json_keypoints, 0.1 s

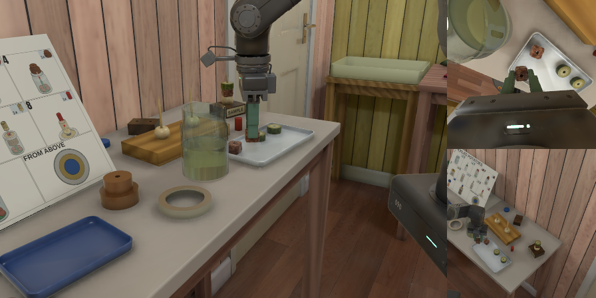R 460 -157 71, 0 0 -100, -2 -100 0, 27. Camera 551 628 340, -4 -93 -37, -100 5 -2
{"arm": {"points": [459.8, -156.3, 191.1, 460.3, -132.9, 71.1, 459.5, -180.3, 71.2]}}

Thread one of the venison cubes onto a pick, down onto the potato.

{"arm": {"points": [482.3, -176.3, 219.2, 478.8, -153.2, 99.3, 485.4, -198.6, 99.1]}}
